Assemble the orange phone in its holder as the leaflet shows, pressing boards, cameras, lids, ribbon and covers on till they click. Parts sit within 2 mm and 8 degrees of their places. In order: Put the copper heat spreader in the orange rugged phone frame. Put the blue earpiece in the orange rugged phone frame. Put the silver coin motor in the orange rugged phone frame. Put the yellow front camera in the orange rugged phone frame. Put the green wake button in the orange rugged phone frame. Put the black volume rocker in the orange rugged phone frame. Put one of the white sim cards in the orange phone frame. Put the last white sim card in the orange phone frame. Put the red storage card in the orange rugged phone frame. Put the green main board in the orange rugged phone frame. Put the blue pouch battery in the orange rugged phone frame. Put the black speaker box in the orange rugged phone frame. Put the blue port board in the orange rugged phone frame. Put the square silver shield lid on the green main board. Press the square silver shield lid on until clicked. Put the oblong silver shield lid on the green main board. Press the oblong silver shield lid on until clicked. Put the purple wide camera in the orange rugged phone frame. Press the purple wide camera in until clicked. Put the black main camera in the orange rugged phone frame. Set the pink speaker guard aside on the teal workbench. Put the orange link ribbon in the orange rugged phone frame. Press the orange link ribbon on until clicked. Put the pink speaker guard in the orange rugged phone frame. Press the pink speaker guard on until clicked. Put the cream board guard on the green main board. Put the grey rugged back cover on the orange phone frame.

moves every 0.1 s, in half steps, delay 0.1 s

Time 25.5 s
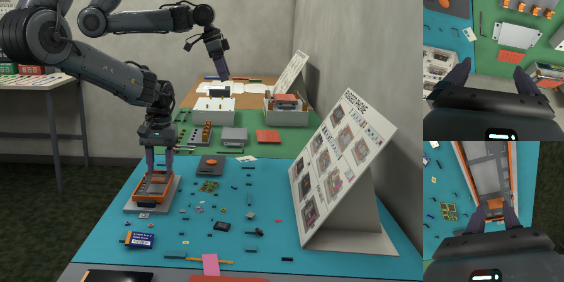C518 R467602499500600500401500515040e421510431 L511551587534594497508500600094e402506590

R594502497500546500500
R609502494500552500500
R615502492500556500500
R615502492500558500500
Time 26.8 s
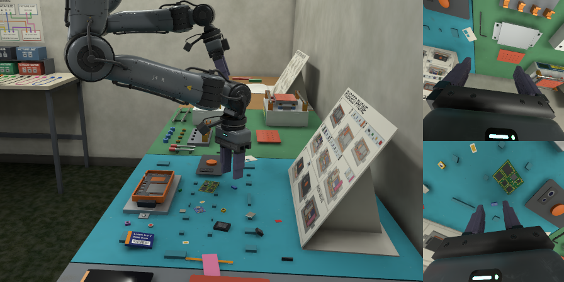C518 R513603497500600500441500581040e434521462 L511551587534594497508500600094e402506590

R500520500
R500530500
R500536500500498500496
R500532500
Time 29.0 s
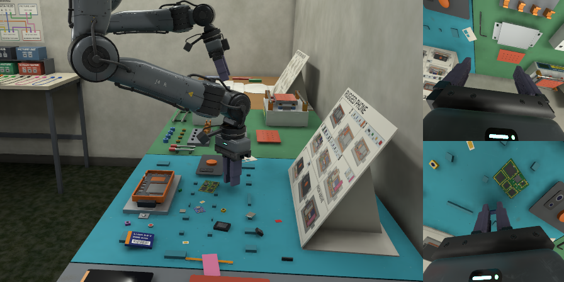C518 R513608497500600500441500581017e436521462 L511551587534594497508500600094e402506590

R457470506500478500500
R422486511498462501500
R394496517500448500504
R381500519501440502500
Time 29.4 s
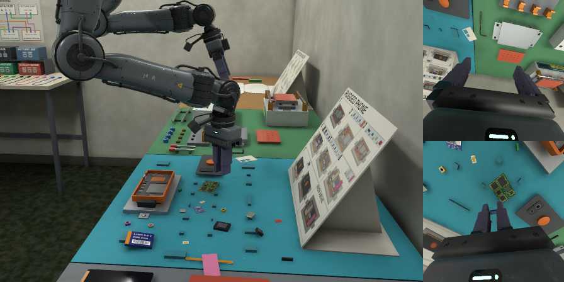C518 R501601499500600499425501566018e425518452 L511551587534594497508500600094e402506590

R376502520501438502500
R377502521500438500500
R390504518500446500500e506474427
R413506513501458502500e512482452
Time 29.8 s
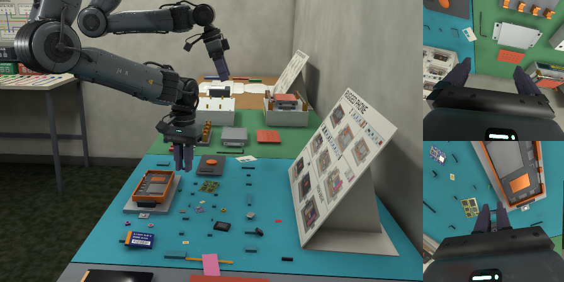C518 R474601502501600499403501525017e423512434 L511551587534594497508500600094e402506590

R444508511501472502500e515492472
R476508505500486500500
R494506502
R498502501
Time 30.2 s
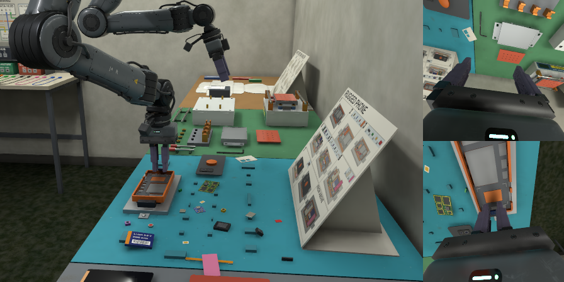C518 R463603504500600500400500507017e426511430 L512551587534594497508500600094e402506590

hold
hold
R502502499
hold
R500504500
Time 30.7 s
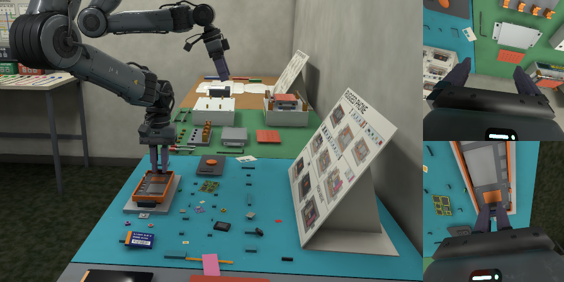C518 R463603504500600500400500507017e426511430 L511551587534594497508500600094e402506590

R500508500
R500510500
R500510500
R500510500
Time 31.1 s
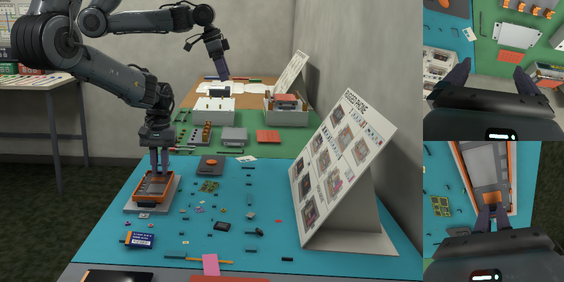C518 R463605504500600500400500507017e426511431 L511551587534594497508500600094e402506590

R500510500
hold
R500504500
hold
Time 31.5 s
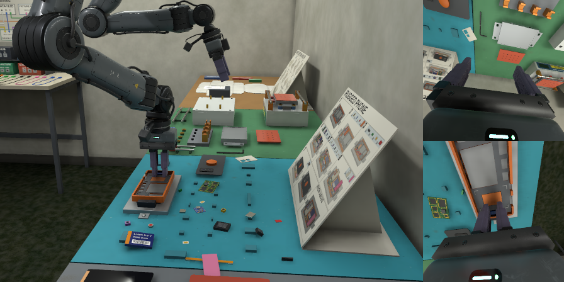C518 R463607504500600500400500507017e426512431 L511551587534594497508500600094e402506590

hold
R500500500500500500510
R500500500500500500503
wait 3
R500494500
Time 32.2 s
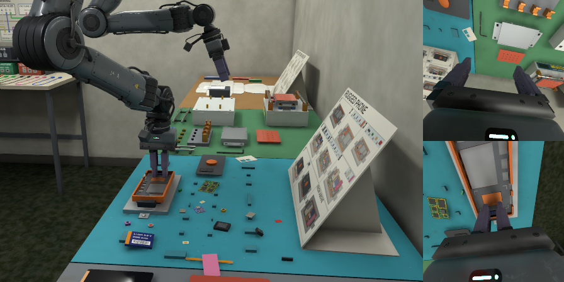C518 R463607504500600500400500507020e426512431 L511551587534594497508500600094e402506590

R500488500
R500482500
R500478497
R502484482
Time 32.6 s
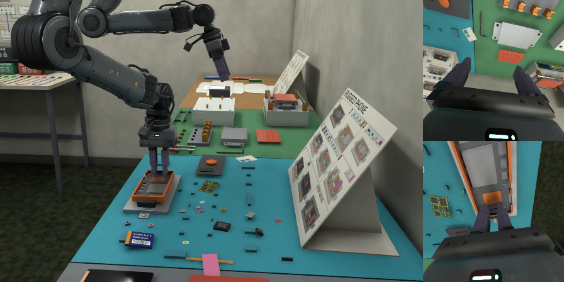C518 R463604504500600500400500507020e426511430 L511551587534594497508500600094e402506590

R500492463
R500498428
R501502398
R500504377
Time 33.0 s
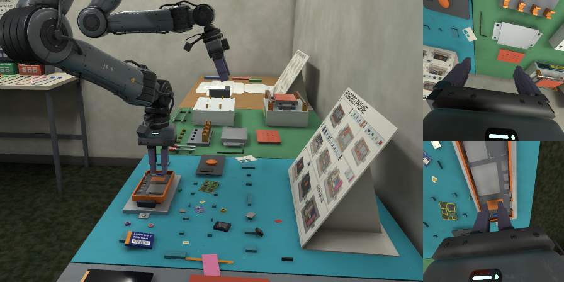C518 R464602492500600500400500507020e420505423 L511551587534594497508500600094e402506590

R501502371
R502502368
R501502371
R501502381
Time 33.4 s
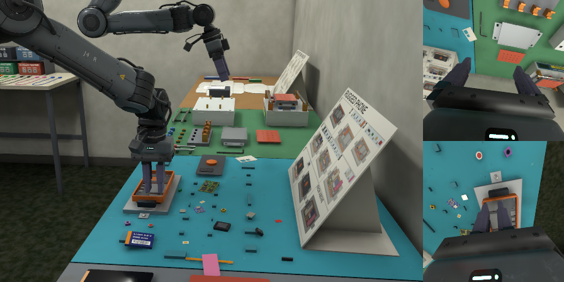C518 R465603464500600500400500507020e416493410 L511551587534594497508500600094e402506590

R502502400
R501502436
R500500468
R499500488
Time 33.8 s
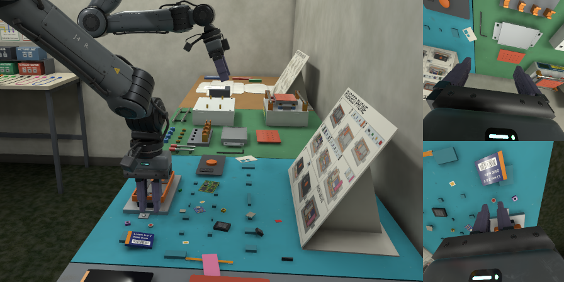C518 R465603446500600500400500507020e418486404 L512551587534594497508500600094e402506590

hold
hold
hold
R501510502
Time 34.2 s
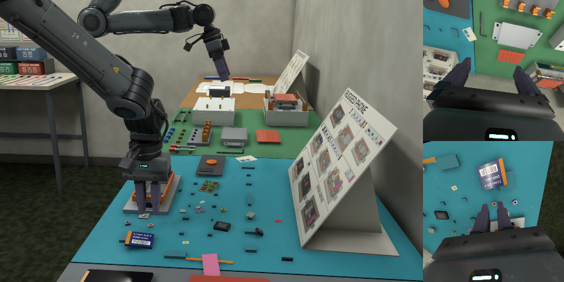C518 R465603445500600500400500507020e418486403 L511551587534594497508500600094e402506590

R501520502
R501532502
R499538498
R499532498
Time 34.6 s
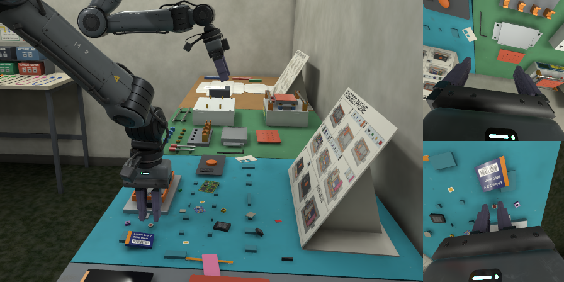C518 R465609445500600500400500507020e418489406 L511551587534594497508500600094e402506590

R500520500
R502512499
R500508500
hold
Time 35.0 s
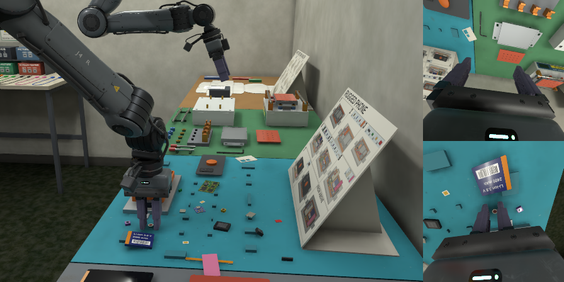C518 R465613445500600500400500507020e419491407 L511551587534594497508500600094e402506590

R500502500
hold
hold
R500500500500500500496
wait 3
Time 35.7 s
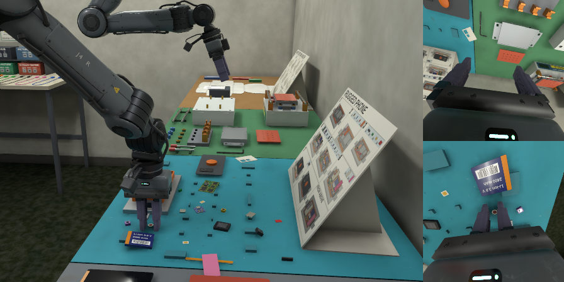C518 R465613445500600500400500507020e419492408 L511551587534594497508500600094e402506590

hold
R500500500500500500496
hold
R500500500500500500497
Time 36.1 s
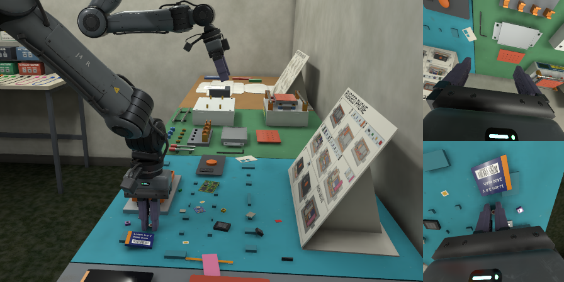C518 R465613445500600500400500507012e419492408 L511551587534594497508500600094e402506590

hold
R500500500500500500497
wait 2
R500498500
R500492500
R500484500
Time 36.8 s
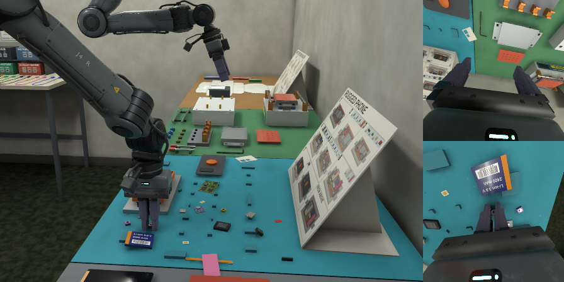C518 R465612445500600500400500507011e418491407 L511551587534594497508500600094e402506590

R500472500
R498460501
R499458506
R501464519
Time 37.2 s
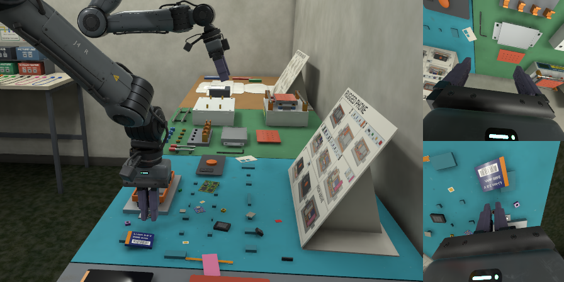C518 R465605445500600500400500507011e418487404 L511551587534594497508500600094e402506590

R505478548
R505492580
R506498609
R507500623
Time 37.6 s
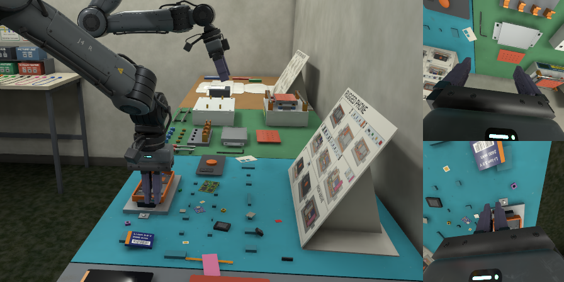C518 R466602461500600500400500507011e417493410 L511551587534594497508500600094e402506590

R510500628
R509500626
R507500623
R507502616
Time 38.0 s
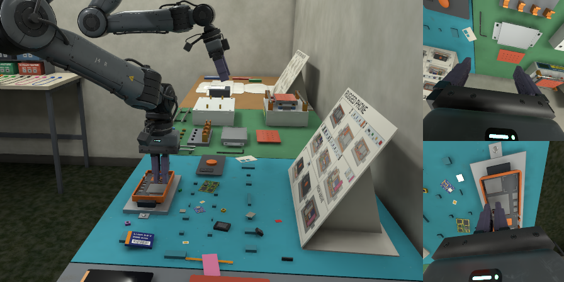C518 R467602486500600500400500507011e419503420 L511551587534594497507500600094e402506590

R508504590
R504506561
R501508529
R500506510
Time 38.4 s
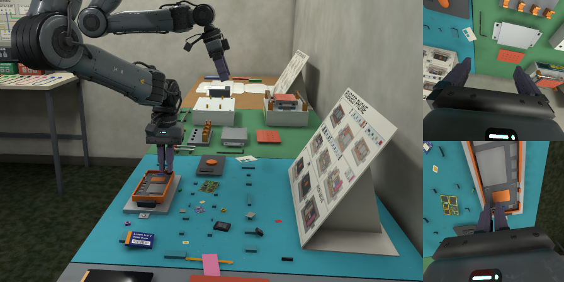C518 R468603503500600500400500507011e426512432 L512551587534594498508500600094e402506590

R501502502
hold
hold
R499502498
R497502500
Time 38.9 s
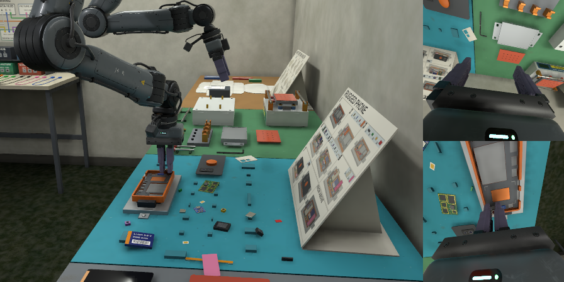C518 R468603504500600500400500507011e427512432 L511551587534594497508500600094e402506590

R498504501
R500506500
R500506500
R500506500
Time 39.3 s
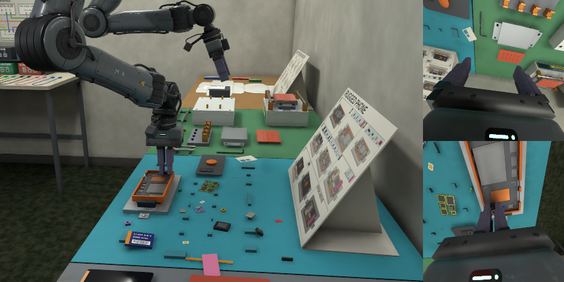C518 R468605504500600500400500508011e427512432 L512551587534594497508500600094e402506590

R500508500
R500508500
R498506501
R498504501
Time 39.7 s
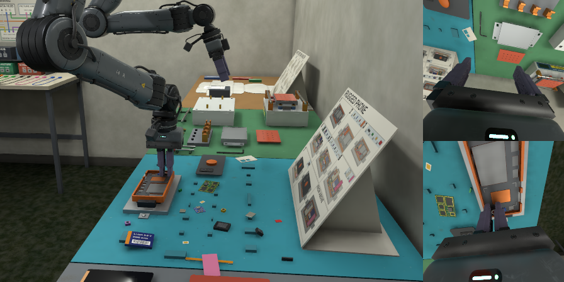C518 R468606504500600500400500507011e428512432 L511551587534594497508500600094e402506590

R500502500
hold
hold
R502500499500500500503
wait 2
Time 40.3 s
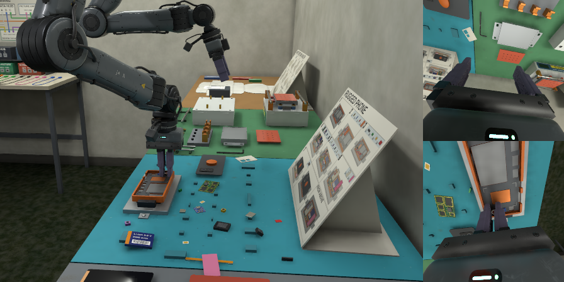C518 R468606504500600500400500507011e427513433 L511551587534594497508500600094e402506590

hold
R500498500
R500494500
R500488500
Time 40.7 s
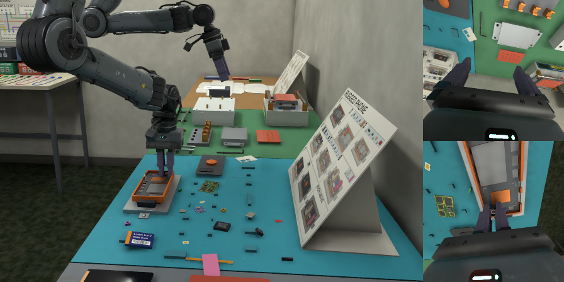C518 R468606504500600500400500507014e427512432 L511551587534594497508500600094e402506590

R500482500
R491484501500500503500
R478492504500500507500
R471500504501500509500
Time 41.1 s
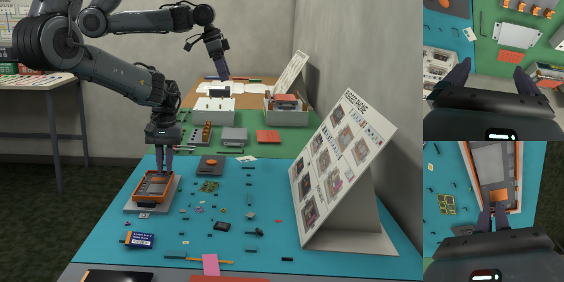C518 R465603504498600500400498507014e424512433 L512551587534594497508500600094e402506590

R473506504500500507500
R484510502501500504500
R494514502
R499514498
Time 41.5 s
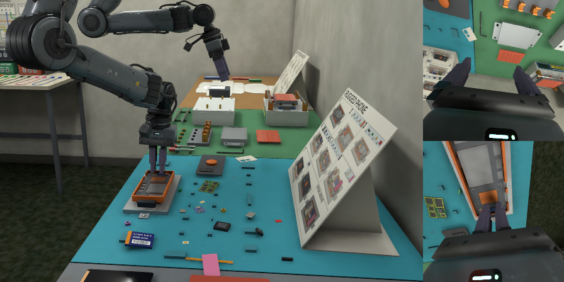C518 R461605504494600501400494507014e422512434 L511551587534594497508500600094e402506590

R502508499
R503502500
R506500501
R507500500
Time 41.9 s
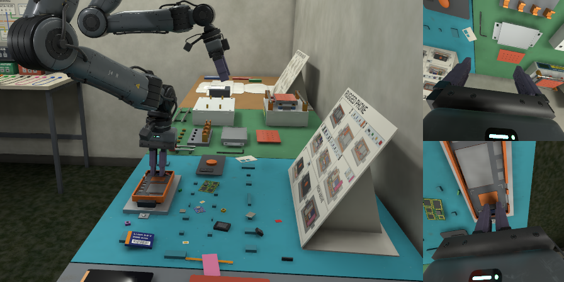C518 R462606504494600501400494507014e422512435 L511551587534594497508500600094e402506590

R507500500
R506500498
hold
hold
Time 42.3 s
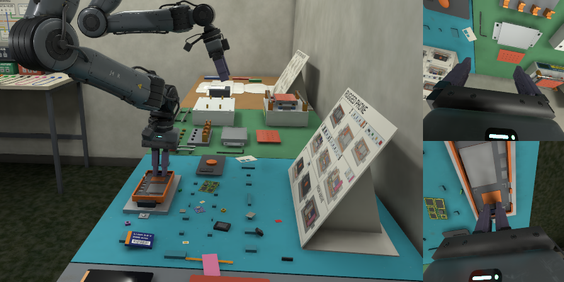C518 R463606504494600501400494507014e422513435 L511551587534594497508500600094e402506590

R498500501
R498496501
R500490500
R499486498
R497482500
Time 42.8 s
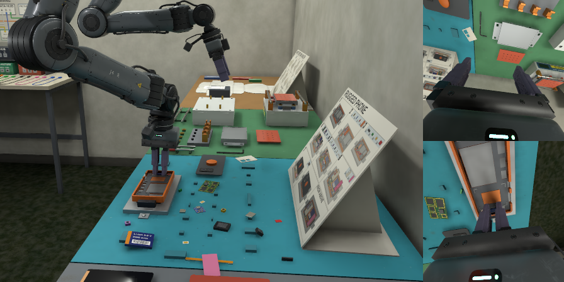C518 R463604504494600501400494507014e422512435 L511551587534594497508500600094e402506590

R492484506499500496500
R482492513500500493500
R479496512500500493500
R480498510498500494500
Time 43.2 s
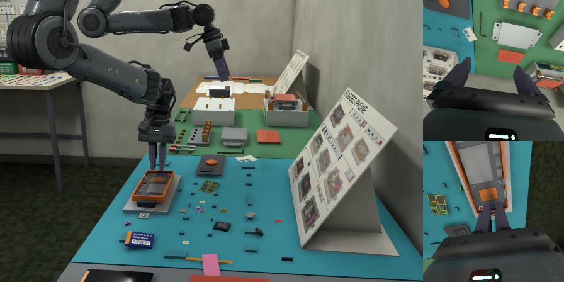C518 R460602506497600500400497507014e426511430 L512551587534594497508500600094e402506590

R486500505499500496500
hold
hold
hold
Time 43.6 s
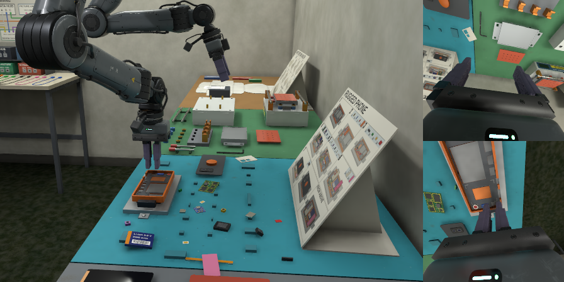C518 R458602507500600500400500508014e429511429 L511551587534594497508500600094e402506590

R504500495500502500503
R513500488500504500500
R535500470500508500500
R557502452500516500500
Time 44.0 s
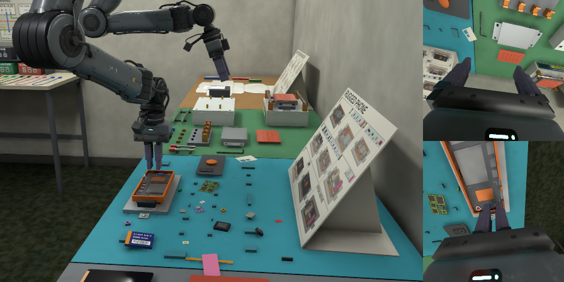C518 R460602505500600500400500510014e428511428 L511551587534594497508500600094e402506590

R576502434500522500500
R589504422500524500500
R596504414500526500500
R596502411500526500500
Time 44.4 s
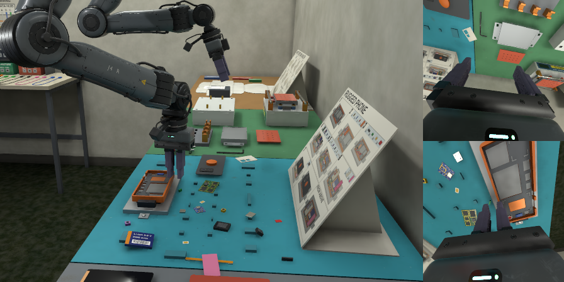C518 R478602490500600500403500526017e419510432 L511551587534594497508500600094e402506590

R595502413498526501500
R593502416497526500500
R584502428499522498500
R567502439500518500500
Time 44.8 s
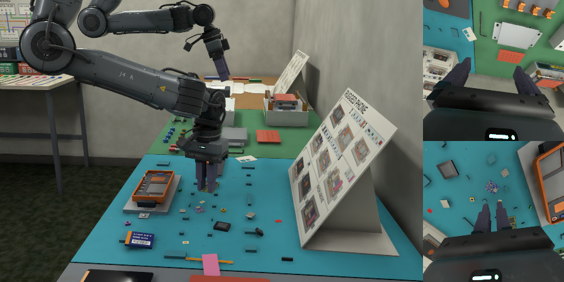C518 R499603472500600500410500544017e421515444 L512551587534594497508500600094e402506590

R542500463500512500500
R522500482499506498500
R507500493
hold
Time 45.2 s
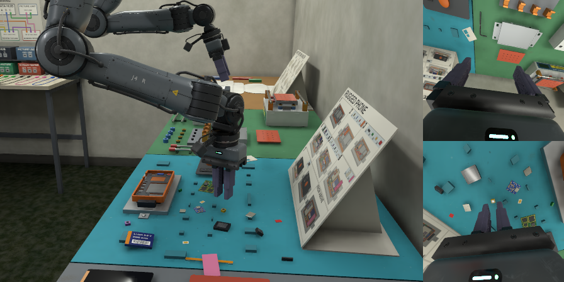C518 R507603465500600500414500551017e427518448 L511551587534594497508500600094e402506590

hold
hold
R499510498
R497520495
R495528493
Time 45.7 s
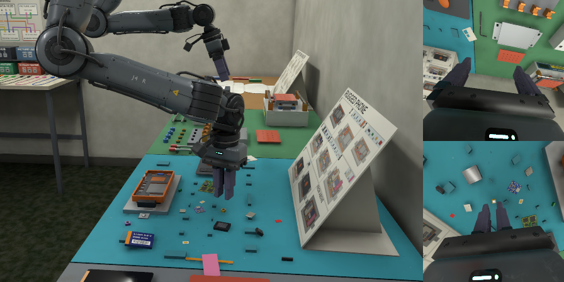C518 R507605464500600500414500551017e428518446 L511551587534594497508500600094e402506590

R495534493
R497530495
R498522497
R499514498
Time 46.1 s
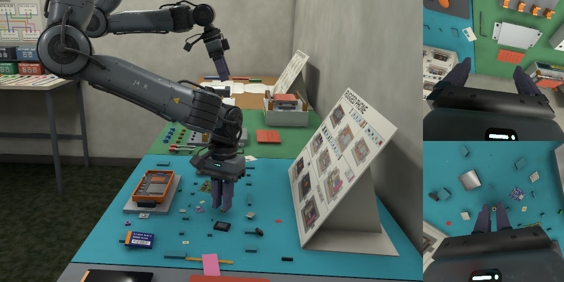C518 R506611463500600500414500551017e430517444 L511551587534594497508500600094e402506590

R500508500
hold
hold
hold
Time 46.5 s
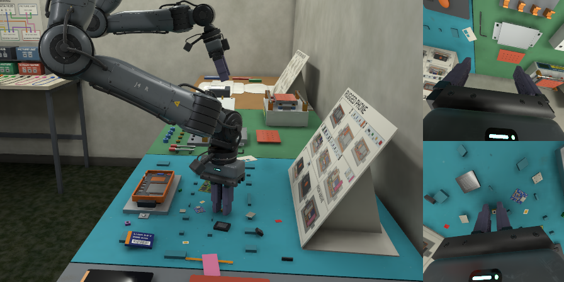C518 R506613463500600500414500551017e430517443 L511551587534594497508500600094e402506590

R500500500500500500493
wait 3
R500500500500500500496
hold
R500500500500500500497
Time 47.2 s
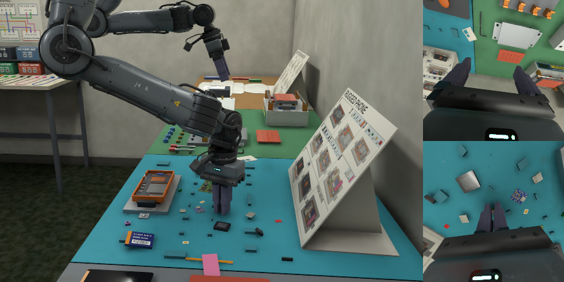C518 R506613463500600500414500551009e430517443 L511551587534594497508500600094e402506590

hold
R500496500500500500497
R500490500
R500480500
R500468500
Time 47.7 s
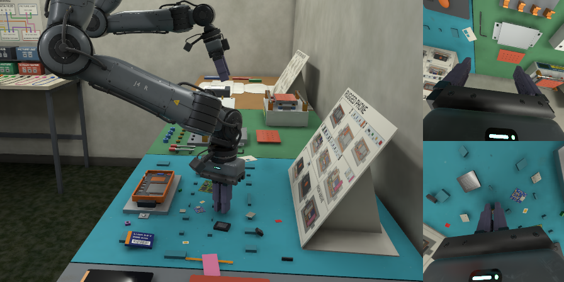C518 R506610463500600500414500551009e429517444 L511551587534594497508500600094e402506590

R497462502
R493462505
R485468513498496501500
R468482530498490501500
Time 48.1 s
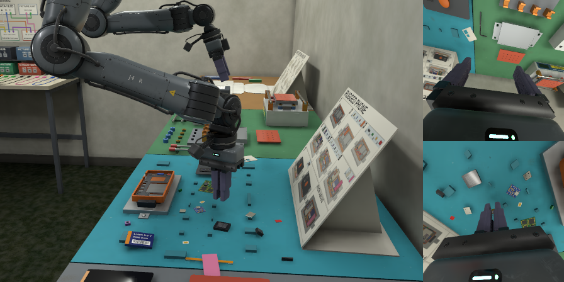C518 R504602464500600500413500550009e425517447 L512551587534594497508500600094e402506590

R447494550501484502500
R428498564501480502500
R416500575500478500500
R412500580500476500500
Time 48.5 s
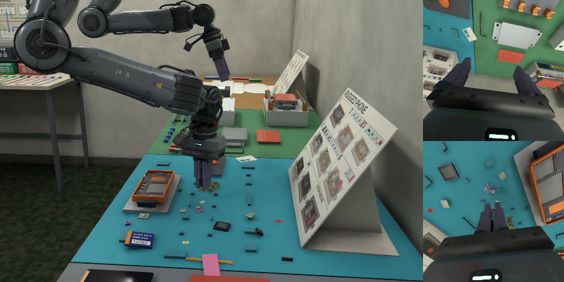C518 R489601478500600500407500537009e417513440 L511551587534594497508500600094e402506590

R411500581500474500500
R412500583502474499500
R414502579502476499500
R418502574501478502500
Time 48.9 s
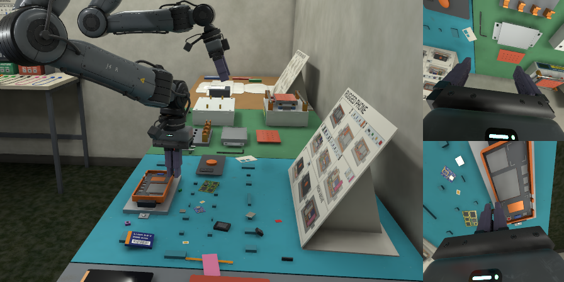C518 R470601495501600500402501519009e422509428 L511551587534594497508500600094e402506590

R430504560501482502500
R450506540500486500500
R472508523500492500500
R489506513
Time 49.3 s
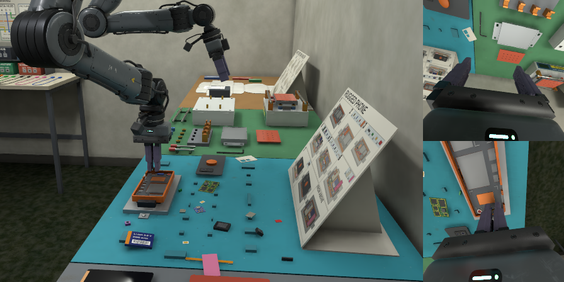C518 R458602504500600499400500508009e429510427 L512551587534594497508500600094e402506590

R496504505
hold
hold
hold
hold
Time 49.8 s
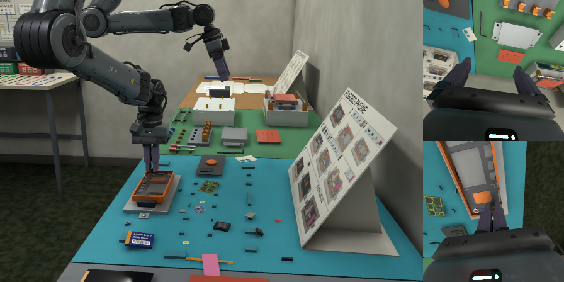C518 R458603505500600500400500508009e429510428 L511551587534594497508500600094e402506590

R502502499
R502504499
R500506500
R500508500
R500508500
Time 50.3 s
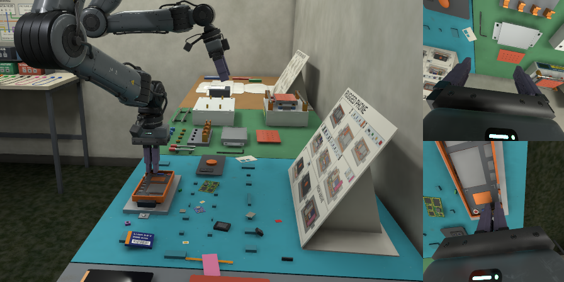C518 R458604505500600500400500508009e429511428 L511551587534594497508500600094e402506590

R500508500
R500508500
R500506500
R500504500
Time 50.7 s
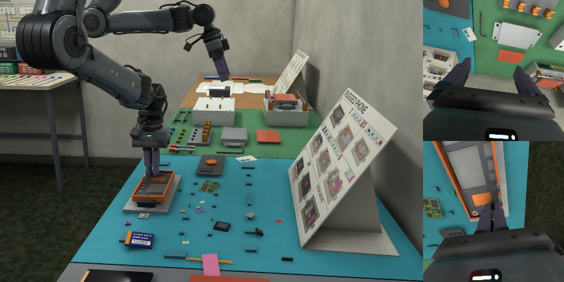C518 R458606505500600500400500508009e429511429 L511551587534594497508500600094e402506590

hold
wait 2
R500500500500500500503
hold
hold
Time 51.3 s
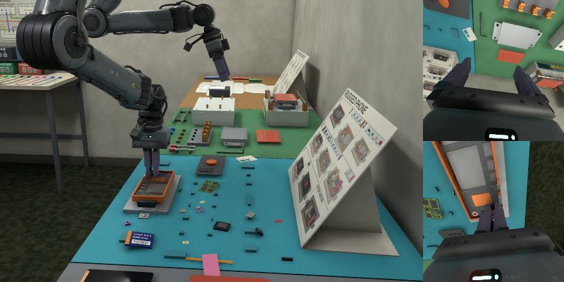C518 R458606505500600500400500508012e429511429 L511551587534594497508500600094e402506590

hold
R500498500
R500494500
R500488500
